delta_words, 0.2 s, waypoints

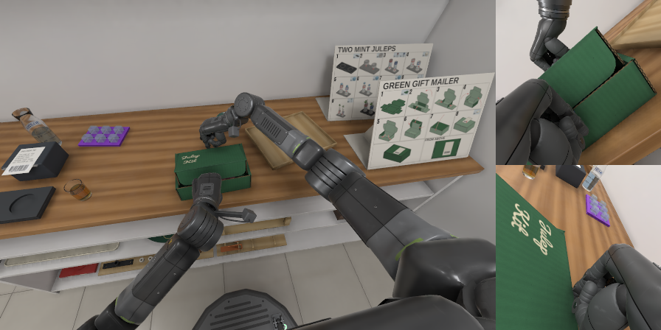R -131 517 511, -18 98 -3, -96 -17 21, 0, tips 21 44 80, 17 51 125, 6 43 74, -10 40 66, -22 39 60. L -92 536 342, -4 91 41, 7 41 -91, 0, tips 21 -44 80, 17 -48 125, 6 -44 75, -10 -40 66, -22 -39 60. Base. Head -12 48. Camera 1385, 1 77 64, 100 -1 0

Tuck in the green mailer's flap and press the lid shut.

R down 1 near 1 tipaway 0t500500501i500500499m500500501r500500500l500500500 L down 2 near 1 tipaway 0t500500500i500500500m500500500r500500500l500500501 B500500500
